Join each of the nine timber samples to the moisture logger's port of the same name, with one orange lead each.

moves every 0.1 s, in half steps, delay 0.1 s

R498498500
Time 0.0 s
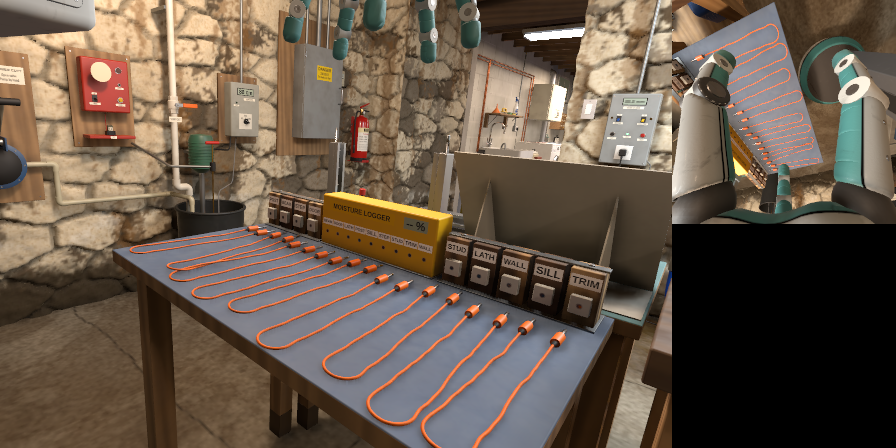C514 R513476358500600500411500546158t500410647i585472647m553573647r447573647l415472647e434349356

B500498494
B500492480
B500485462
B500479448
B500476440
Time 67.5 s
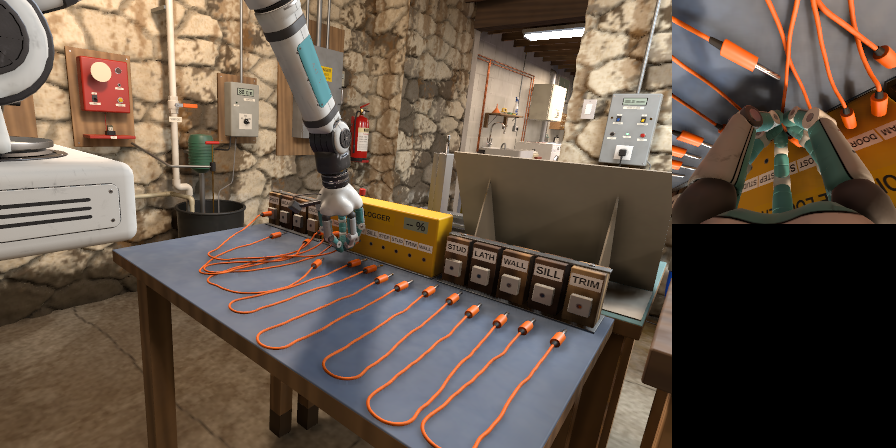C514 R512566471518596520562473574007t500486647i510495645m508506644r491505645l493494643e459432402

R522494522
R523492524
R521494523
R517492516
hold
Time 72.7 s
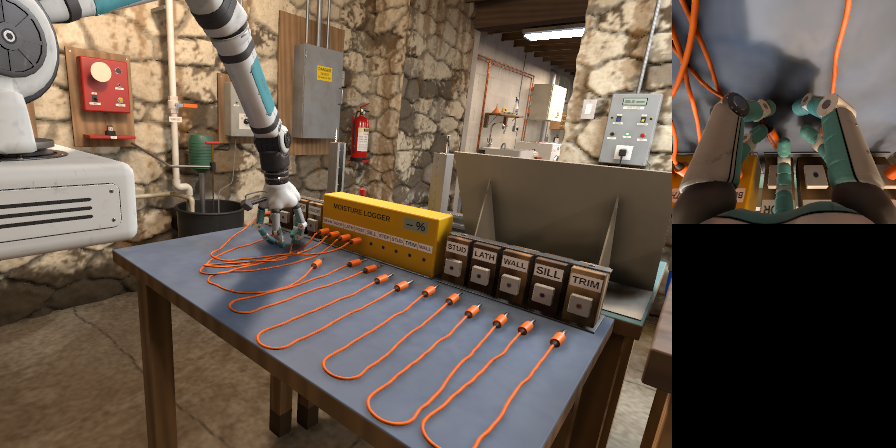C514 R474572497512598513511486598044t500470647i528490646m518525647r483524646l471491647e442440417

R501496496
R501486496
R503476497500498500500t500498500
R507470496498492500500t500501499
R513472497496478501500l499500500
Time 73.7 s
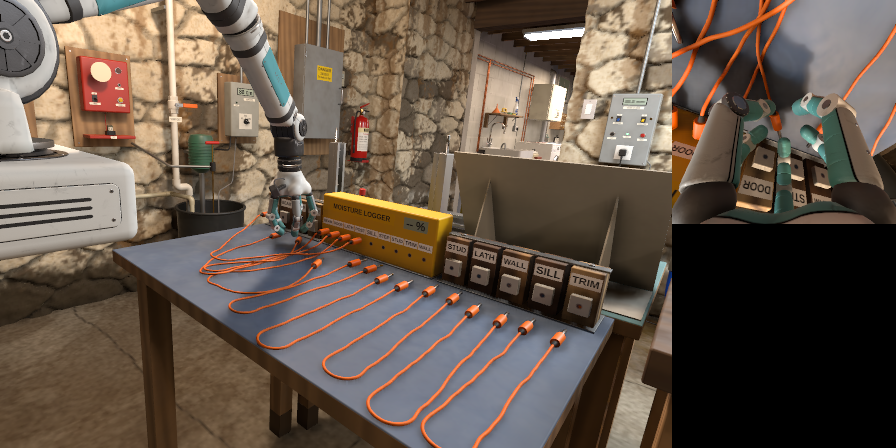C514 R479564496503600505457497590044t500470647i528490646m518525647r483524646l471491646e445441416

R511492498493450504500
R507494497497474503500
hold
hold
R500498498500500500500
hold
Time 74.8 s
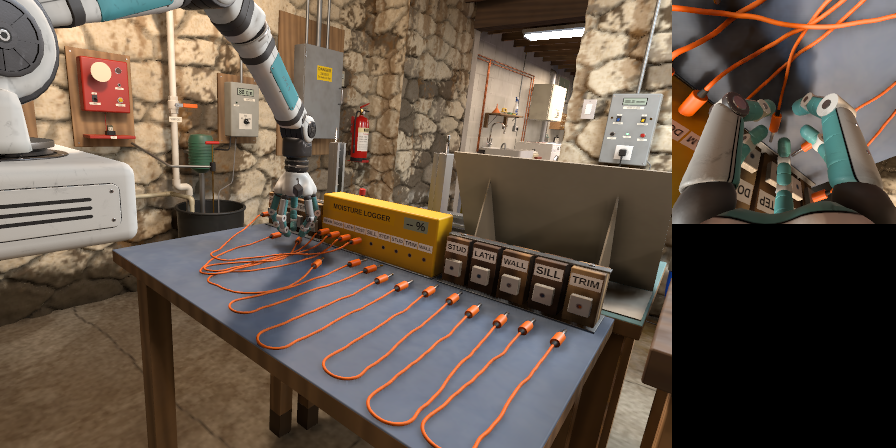C514 R480566495500600500430500571044t500470647i528490646m518525647r483524646l471491646e448445418

R499522496500490500500
R499516498500494500500
R499510498
R500506498t500502500i499501500m499498500r501499500l501500500
Rt500505500i495502500m497495500r503496500l504501500
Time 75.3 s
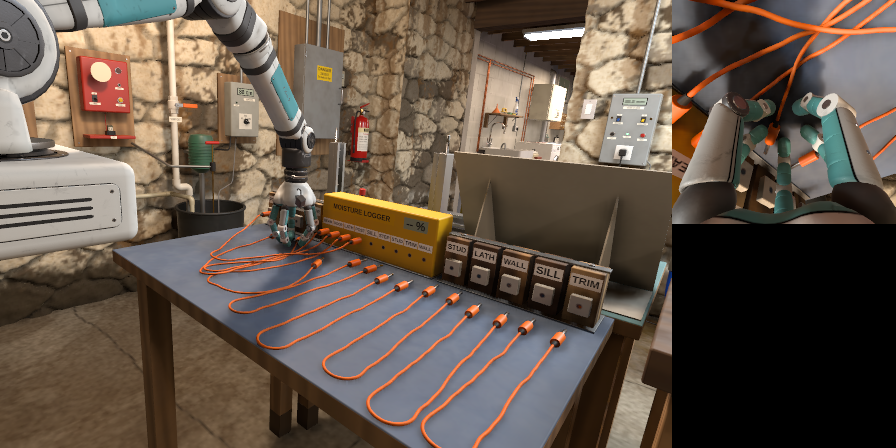C514 R480572495499600500425500566044t500470647i528490646m518525647r483524646l471491646e449448419

R500500498t500509500i492503500m495493500r505493500l508502500
Rt500505500i491503500m497496500r506492500l510503500
Rt500505500i495502500m497496500r503496500l504501500
Rt500501500i499500500m499499500r500499500l501501500
Rt500503498i496501497m497495497r502495497l504502497
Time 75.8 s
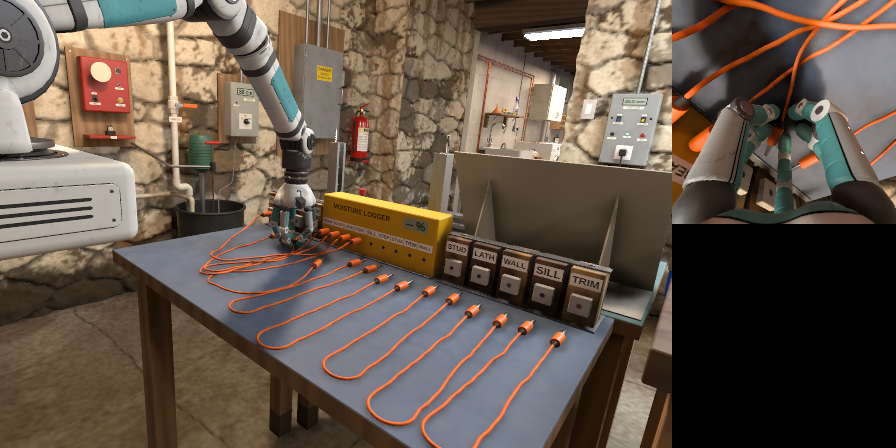C514 R480573495500600500425500566029t500478647i520494647m514519647r488519647l479492647e449449419

Rt500505497i493502496m495493496r504492495l508504496
Ri493502496m495494496
Rt500504499m497496498r503493497l506504497
hold
hold
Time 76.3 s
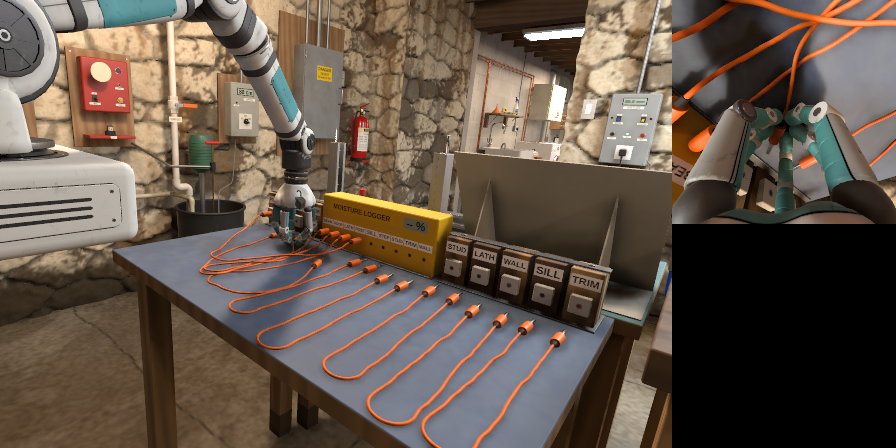C514 R480573495500600500425500566017t500483644i515495643m508512643r492517645l482491645e449449419

Rt500502499i497501499r501493497l505505497
R500500498m499499499
hold
R501502496m499499500
hold
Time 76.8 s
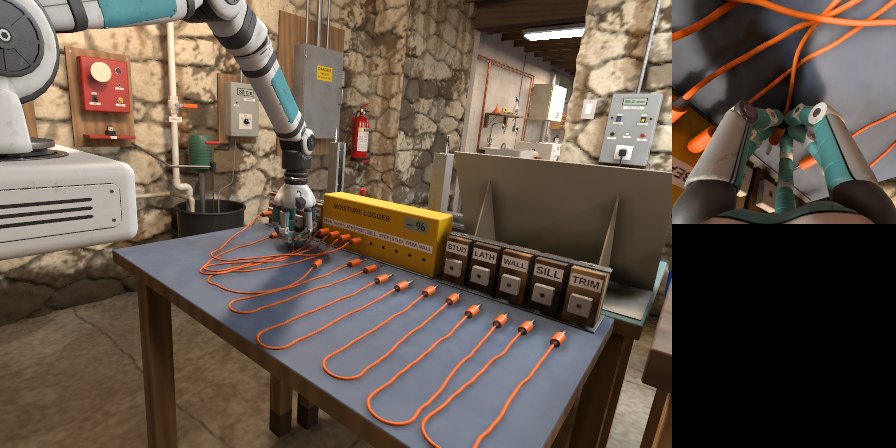C514 R480573495499600500425500566015t500485644i514496643m507510642r492516645l483491645e449449420

R499500498
R499500498500498500500
Rt500501500l505505498
hold
hold
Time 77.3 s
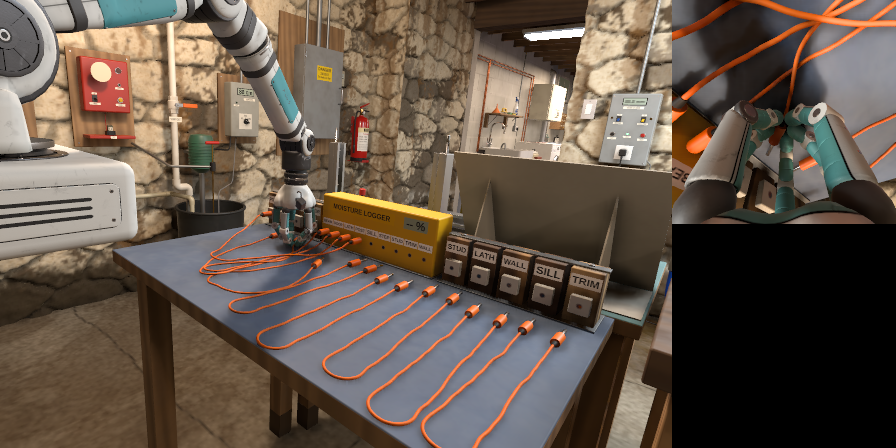C514 R480573495500600500424500565014t500485644i514496643m507510643r493516644l483491644e449449420

R499498496i497500499m500499500r501493498
R496494481t500502499l505505497
R492486465
R482464455500498500500r501492497
R467446457500496500500i496501498
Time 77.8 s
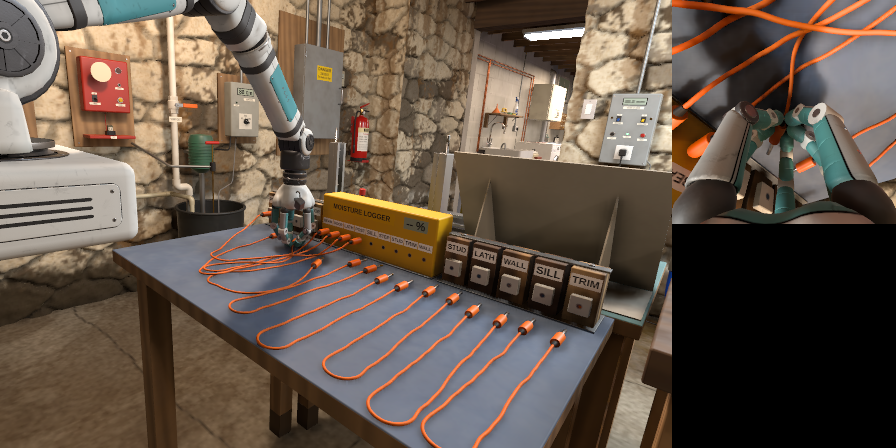C514 R479572492500600500424500565014t500485644i514496644m507509643r493516645l483491645e448446418

R445448489500494500500
R427462530500492500500
R415478564500490500500
R411490582500490500500m499499500
R412498584500492500500i497500499
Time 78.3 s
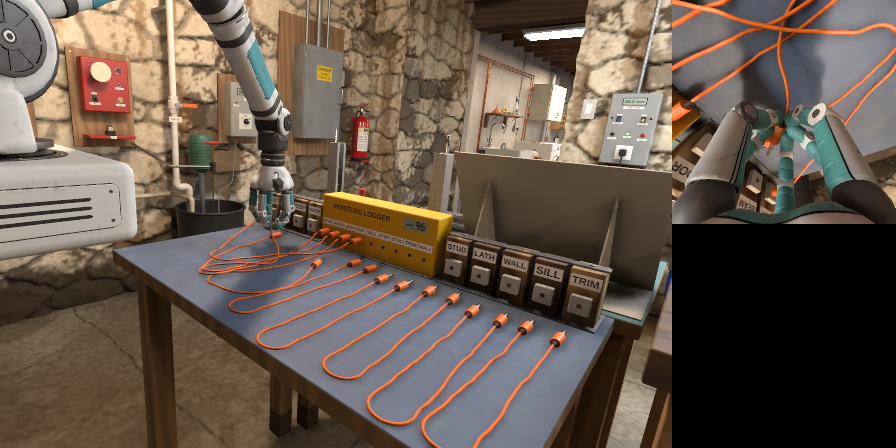C514 R464562494500600500420500560013t500485644i513496643m507509643r493516645l483491645e440437416

R418498579500494500500
R437498559l506505497
R460498538502500500500
R488498518504514501500
R509500504504532499500
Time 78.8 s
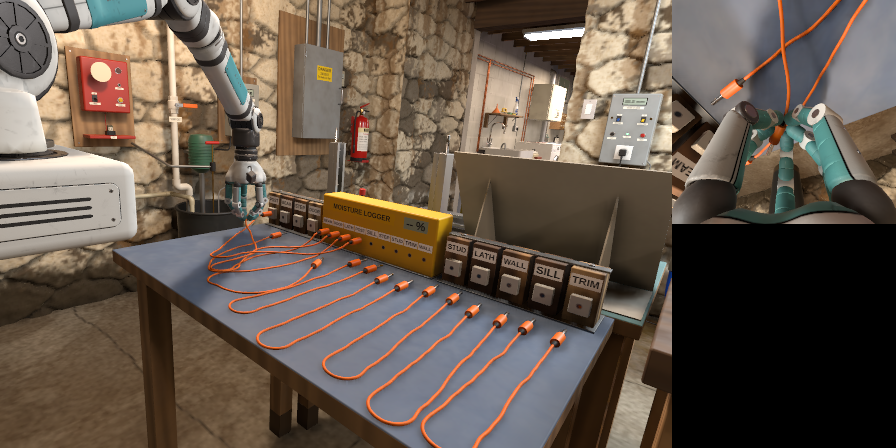C514 R445562512501600500418501557013t500485644i513496644m506509643r493516645l484491645e430449425

R523504499506552499500
R529506501507566497500
R532508505507568497500
R531510509507562497500
R526510512504544499500
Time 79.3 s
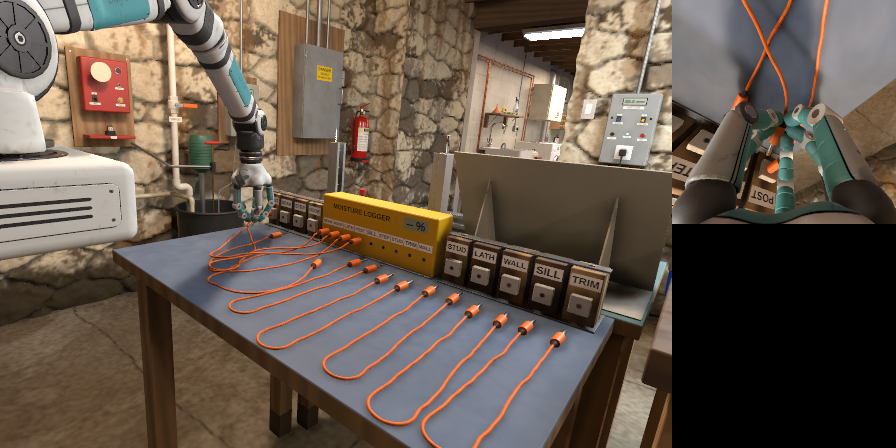C514 R450564514503600504453498588013t500485644i513496644m506509643r493516645l484491645e432450425

R520506513504524499500
R511504507
R504498501
R500498498500500500500
hold
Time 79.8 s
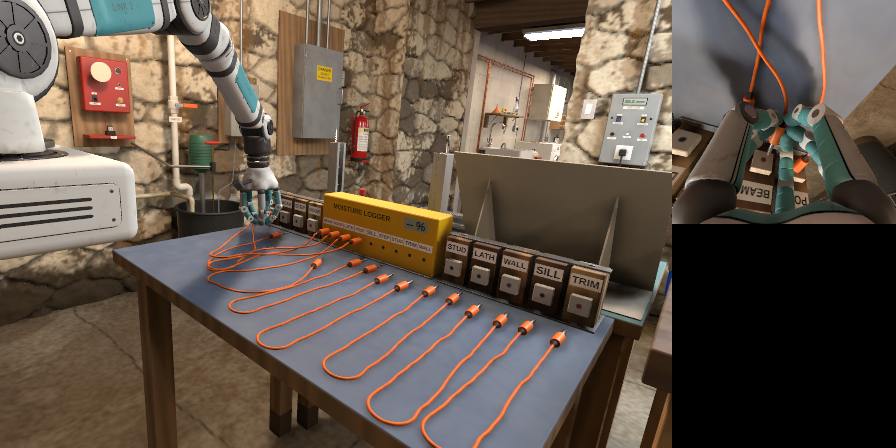C514 R455566517505600506473496596013t500485644i513496644m506509643r493516645l484491645e434453426

hold
R508494508492502506500
R517490516487502511500
R517494514
R512496509497500503500
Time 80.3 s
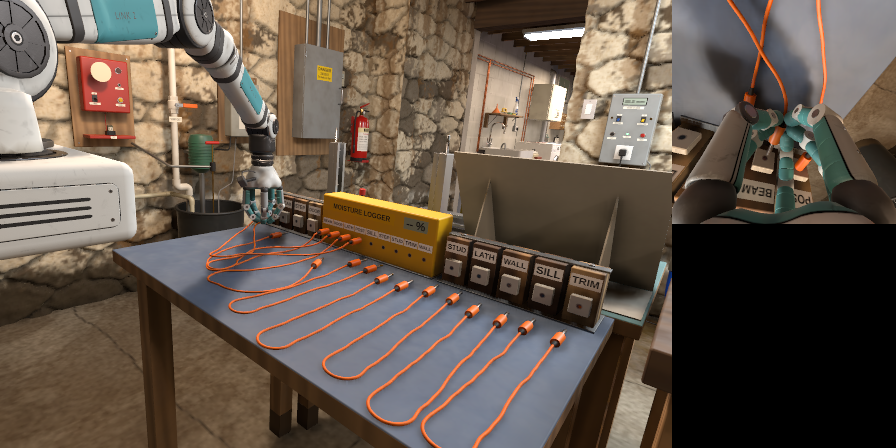C514 R456565519501600500474500597013t500485644i513496644m506509643r493516645l484491645e436460428

R510494509
R510494509
R510494509
R510494509502500499500
R509494506508500494500
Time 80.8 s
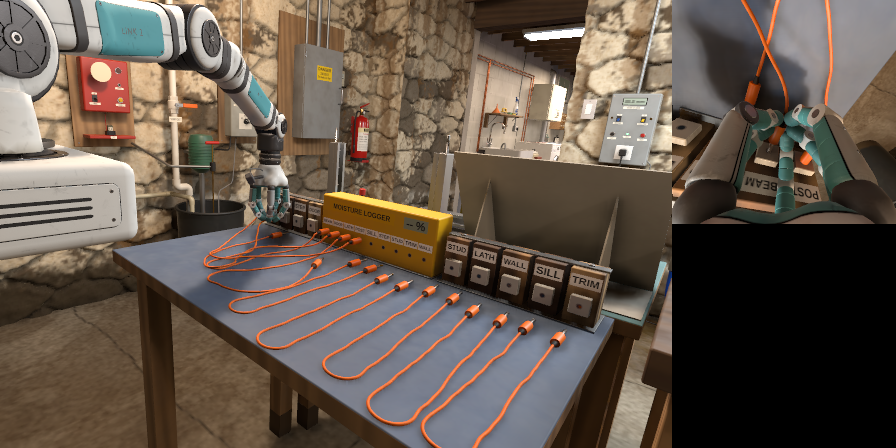C514 R459565522499600499474501597012t500485644i513496644m506509643r493516645l484491645e438467429

R507494506512500491500i496501498
R503492503510500492500
Rt500501500i497501499m500501500r499495499l503505498
Ri497501498m499500499r500495498l504506497
hold
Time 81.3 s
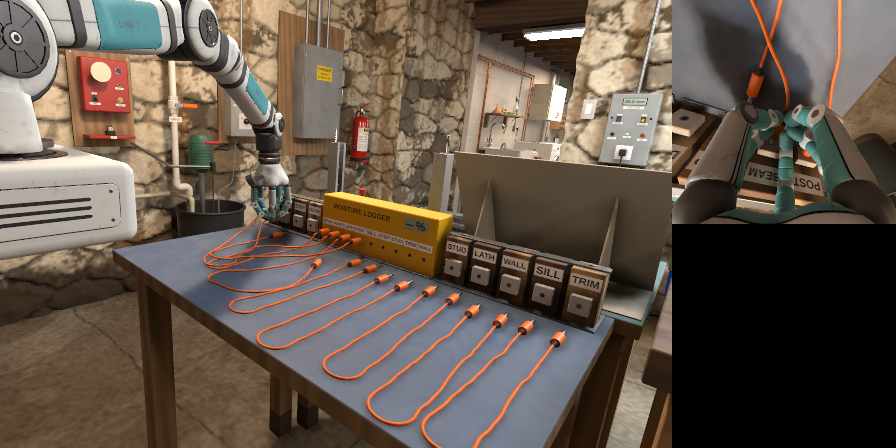C514 R461564524504600505474496596011t500486644i513496644m507509643r494514644l485491645e437463428

Ri497500499l503504499
R499496498i499500500m500500501r500499500l501501500
R499494496t500499500i501500500r500501500l499500500
R499484496m501501500r499501500
R497476495500498500500t500498500l499500500
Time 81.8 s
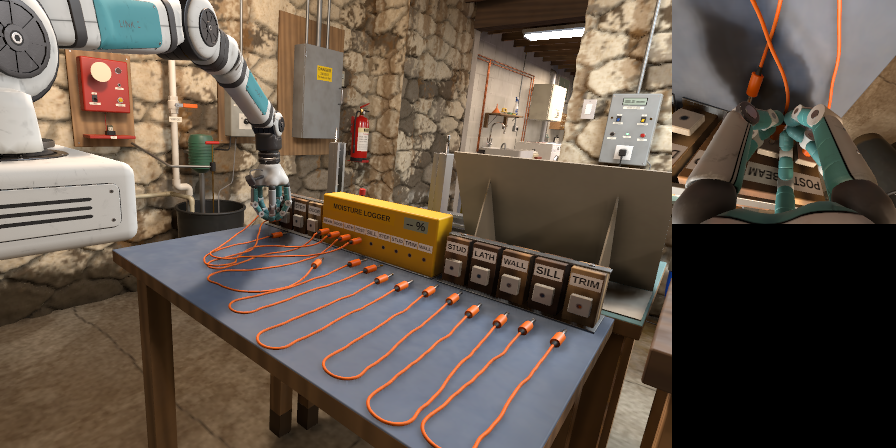C514 R461564524504600505474496596012t500485644i513496644m507509643r494514644l485491645e437462428

R491480486503488495500t500497501i503499501m503505501r497502501l497500501
R485490476506478491500t500495502i505498502m504506503r496502502l496501502
R482502471507474489500i505498502m504506503r496502502l496502501
R484514474506476491500t500499501i502499502m502503502r498500501l498503501
R492524484503486495500t500503501i498500502m499499502r501496501l503503501
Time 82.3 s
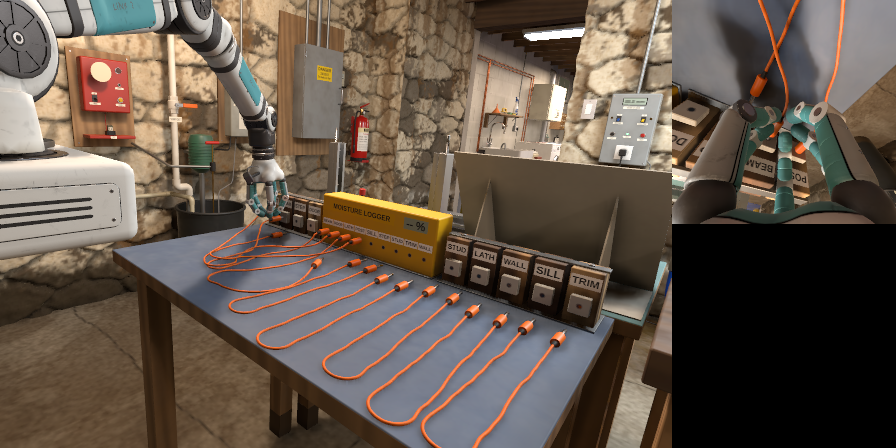C514 R458561520509599509461495592022t500480646i518495645m510514645r490516646l481492646e434452425

R497526493i497501501
R500518498t500504500i495501500m498497500r502496500l505502500
R500504498t500505500i494502500m497495500r503495500l506502500
R500494498t500503499i496501498m497496498r503496498l505502498
R502492499t500507496i490503494m494492495r506491494l510504494
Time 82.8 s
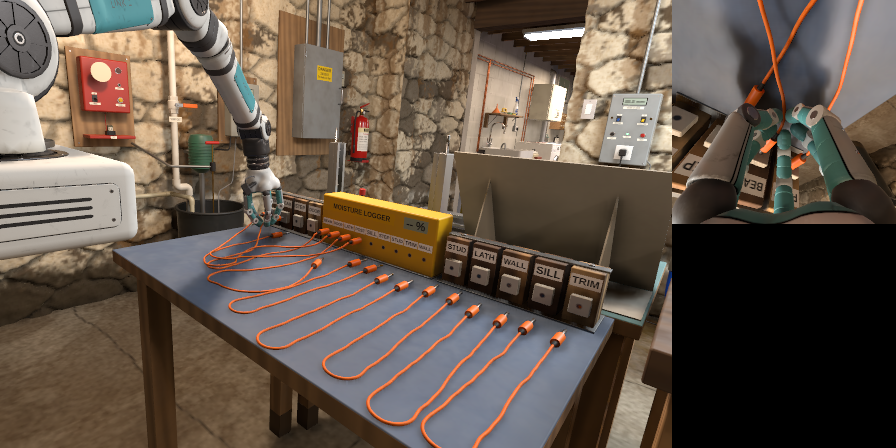C514 R457566519510599511456495589015t500484647i515495647m509513647r491513647l485495647e433452425

R505492503t500507496i489503494m494492495r506490494l510504494
R507494506
R510494509t500506498l508504496
R514492511t500507497i488504494m496496497r504490495l508504495
R517492516t500507496i486505492m494495496r504489494l509505495
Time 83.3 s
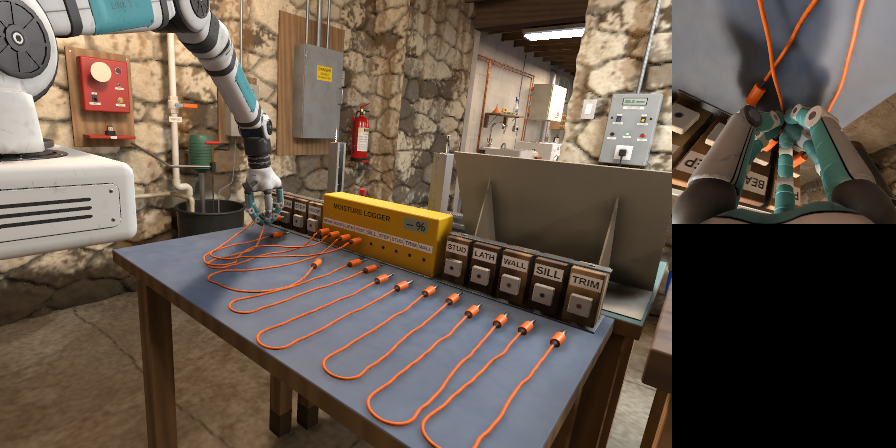C514 R458566519510599511456495589006t500488646i514494647m506506644r496511645l490495645e434453426

R518492519t500509495i484507490m492494494r504488493l509506494
R520492521t500510494i482508489m491493493r503487492l511506493
R522490522r503487493
R520490521
R518488521
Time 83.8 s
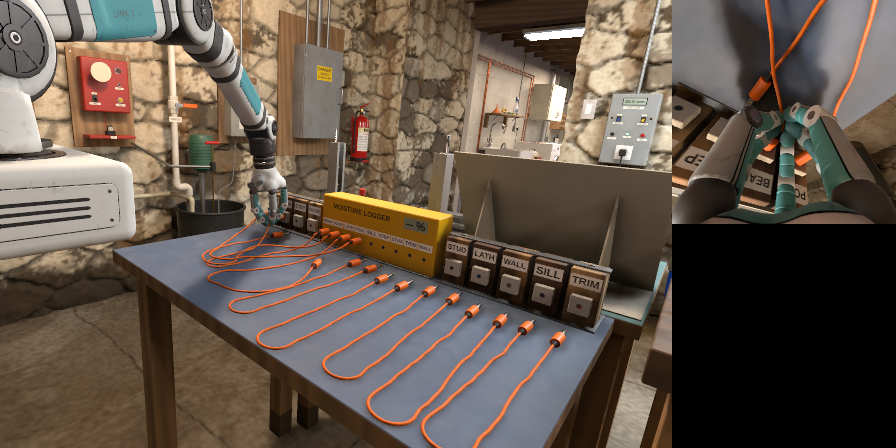C514 R461566522510599510456495590005t500487646i514492648m508503643r499510644l492495644e435458427

R516488518i483509489
Rm489496495r501489494
Rl508507494
hold
R513488513i483509489m490496495l508506494
R505492505t500504496i490507492m494502498r496495497l501504497
R497496495t500493499i504502497m503513502r488507502l488500501
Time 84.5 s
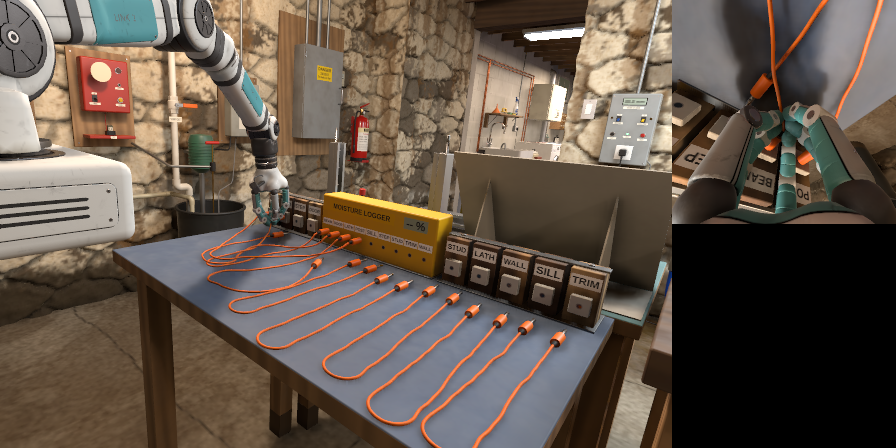C514 R462566523510599510456496590006t500487646i514491648m510501643r502509643l494494644e436460428

R496498493t500485501i513499499m508521504r483514503l480497503
R496494493t500483502i514499500m509522505r484516504l480496504
R494488492i513498500m506514503r485514503l483497503
R493480488t500496500i506499500r488508501l492498501
R487472485i501500500r496501500l498499500
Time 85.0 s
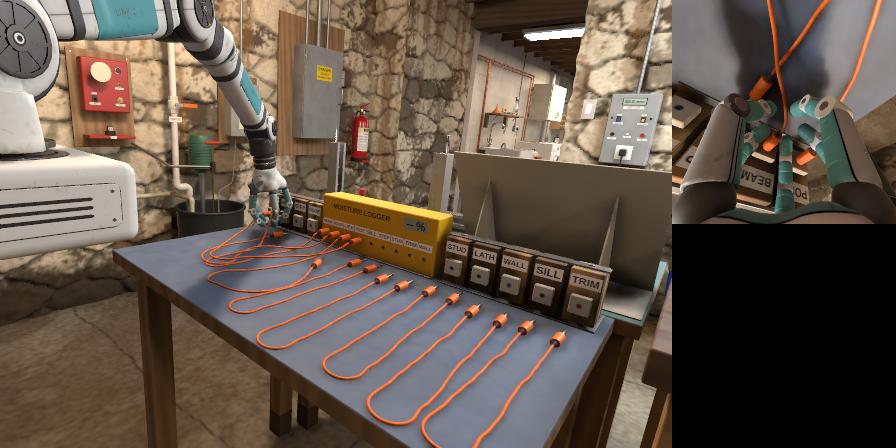C514 R461566522510599511456494590042t500470647i527491646m517522647r485525647l473491647e435455427

R486464480r501498500
R489458477501510502500r503497500l501500500
R496458474501522504500
R509472478501544506500
R521488482502566511500
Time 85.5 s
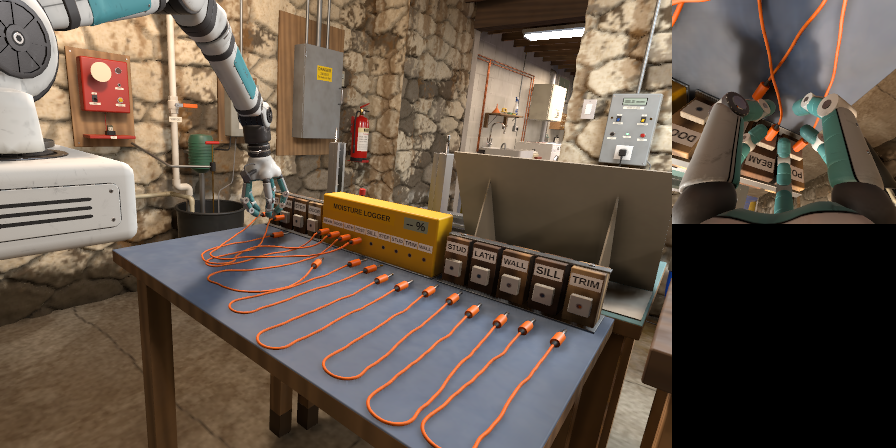C514 R458557517510599511463493593045t500470647i529491646m517524647r482525647l471490647e434445422

R530498486501580513500
R534500487501586513500
R534502487499586512500
R529500488500580510500
R523500489498560508500
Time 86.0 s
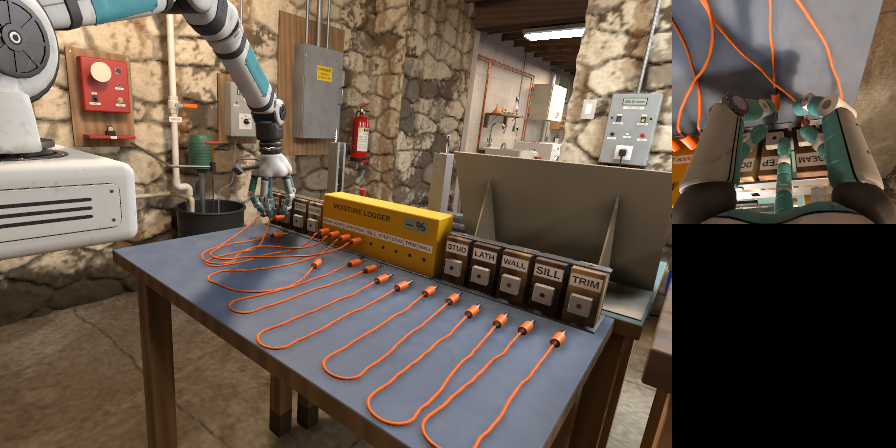C514 R465556514506600506533492594044t500470647i528491646m517524647r482524647l471490647e438446422

R514498493499540504500
R507498496500520502500
hold
hold
hold
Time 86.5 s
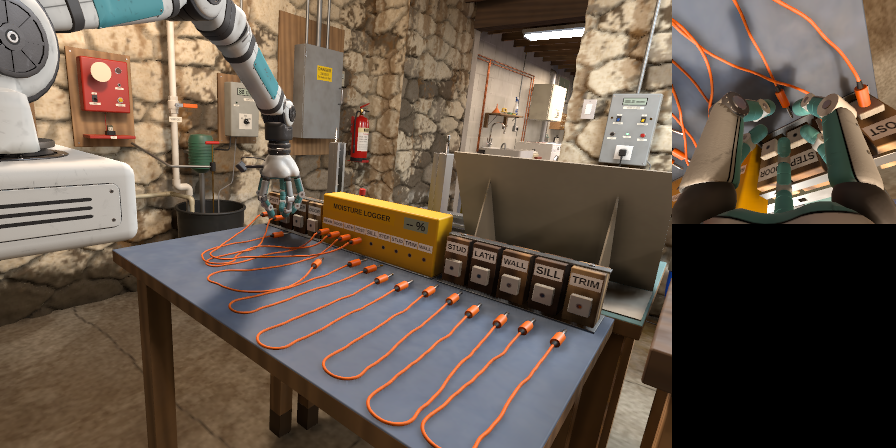C514 R468557513503600504562495578044t500470647i528491646m517524647r482524647l471490647e440448422

R499518496502500499500
R499538494503502497500
R502552492505502495500
R501554494506500493500
R501544494506500493500
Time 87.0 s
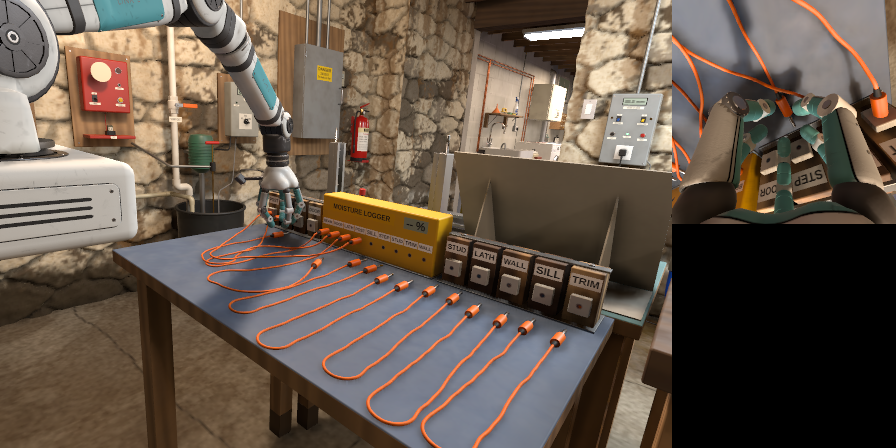C514 R469566512506600506562491578044t500470647i528491646m517524647r482524647l471490647e440450423

R499528496
R499516496502500499500
R500510498
R499504496500500500500i500499501
R494502492498500501500i500498501
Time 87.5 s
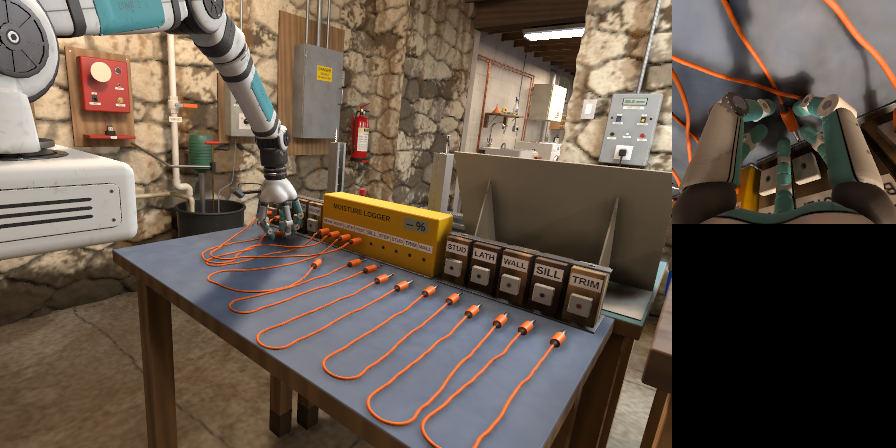C514 R469572512508599508562488577044t500470647i528492646m517524647r482524647l471490647e440453424

R489502487497500503500
R483500484495500505500
R483500484495500505500
R485500486497500505500i501497500
R490502489497500503500
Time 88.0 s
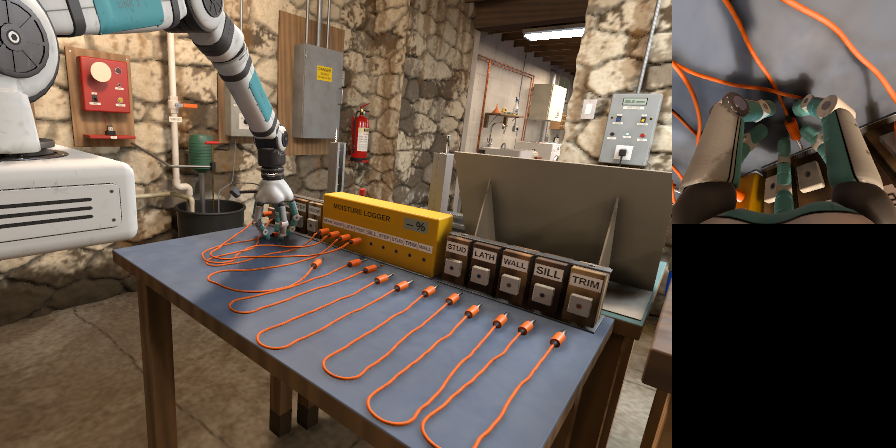C514 R466572509505600505563493577044t500471646i528492647m517524647r482524647l471490647e440452424

R494504492t500501501i498499500m499498500r501499500l502501500
Rt500504501i495501500m497495500r503496500l506502500
Rt500507501i491502500m495492500r505493500l509503500
Rt500509500i490502500m493491500r506491500l510503500
Rt500511500i489502501m493490500r507490500l511504500
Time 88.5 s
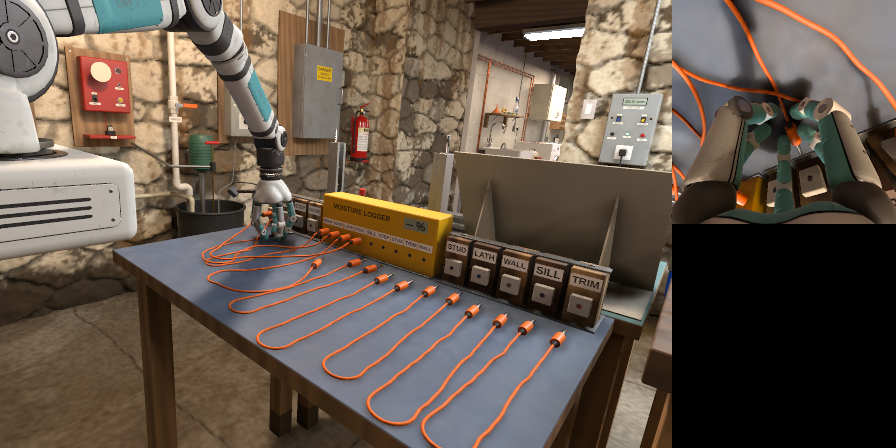C514 R464573508503600504563495578033t500476647i522494646m515520647r485520647l477493647e440452424

Rt500506500i495501500m500501499r507491499l506502499
Rt500505500i495501500r506495499l506502499
Rt500502499i497501498m494495497r505497497
Rt500504497i492501496m490489495r507495495l507502496
Rt500506496i489502494m488486494r509492493l509503495
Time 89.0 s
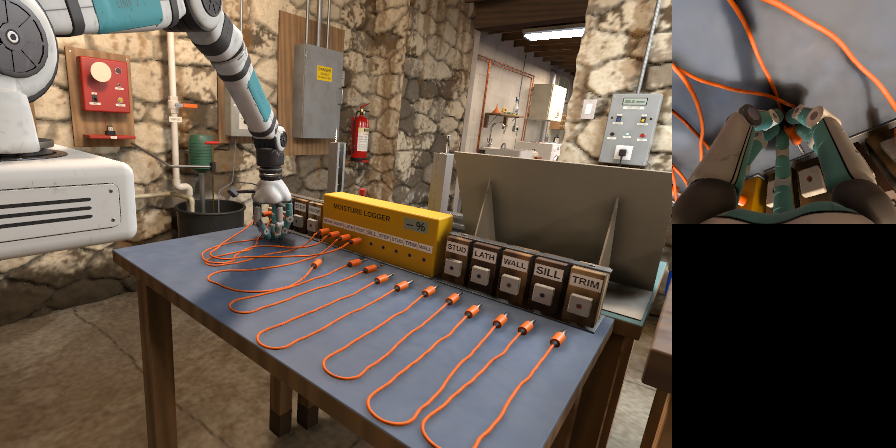C514 R464573508504600504563495578021t500485647i515496647m514517648r488512647l487496646e439452424

hold
Rr509494495l504502498
Ri492503496
hold
hold
R502492490
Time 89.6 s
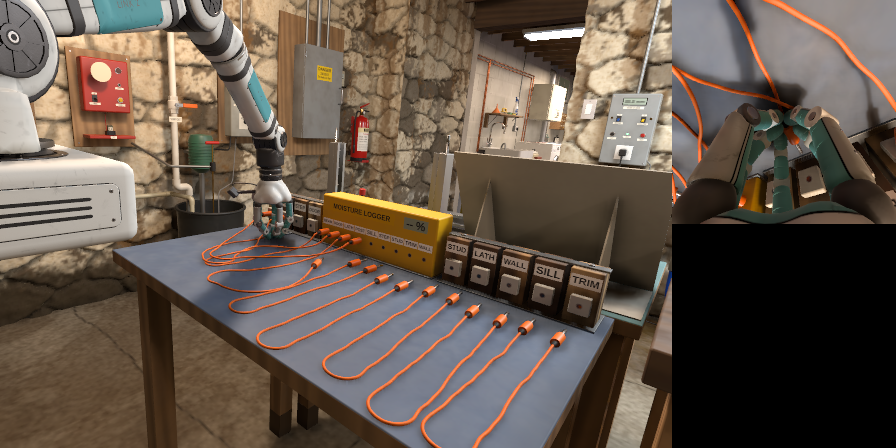C514 R464573508504600504563494578017t500485646i512496646m512514647r487510646l492497644e439452424

R505480481
R514466468502498499500
R523462456503494497500t500505498
R533466448505492495500
R539476449506492493500
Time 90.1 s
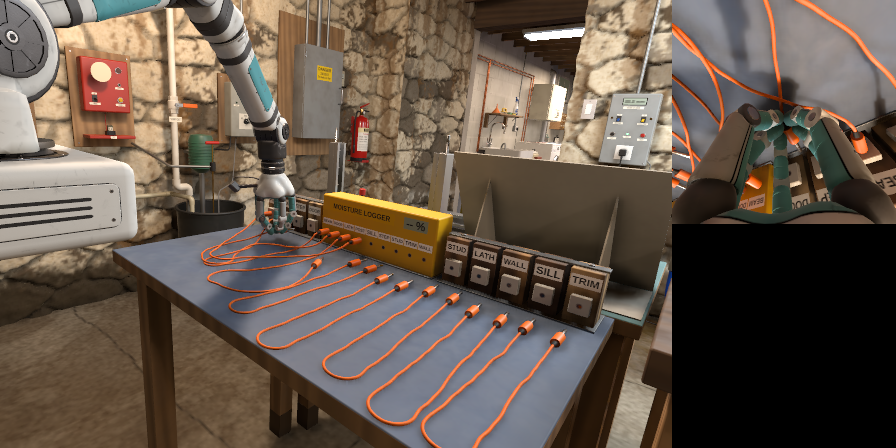C514 R468567501505600506561492579016t500486646i512496646m512513647r487510646l492497643e440444420

R537488464506492493500
R531498483506494493500
R521502499503496495500
R511504505
R505502503
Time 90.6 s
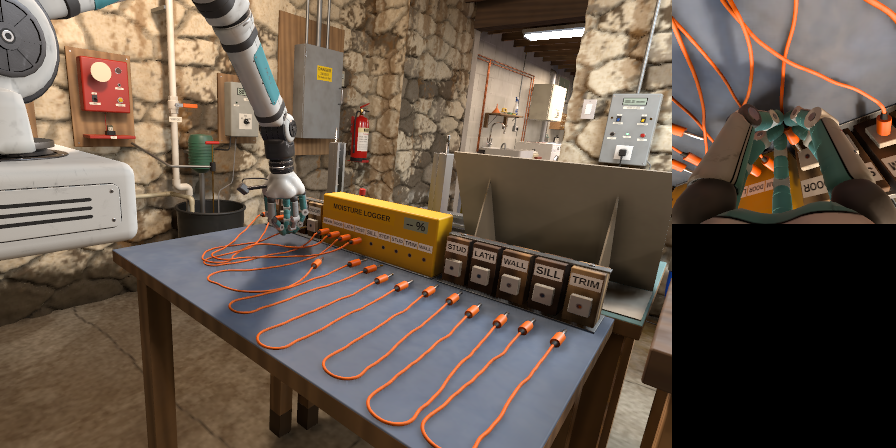C514 R476565496510599511556486582016t500486646i512496646m512513647r487510646l492497643e443437415

hold
hold
hold
R504496501500496502500
R509492506497492503500
R510492509495490505500
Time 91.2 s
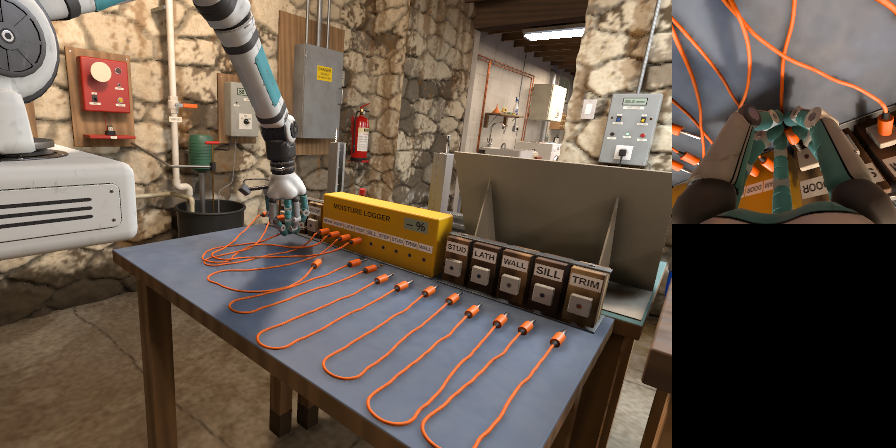C514 R476566496510599511555486583016t500486646i512496646m512513647r487510646l492497643e443438416

R510492509493490504500
R510496509
R510498509
R510498509
R510496509
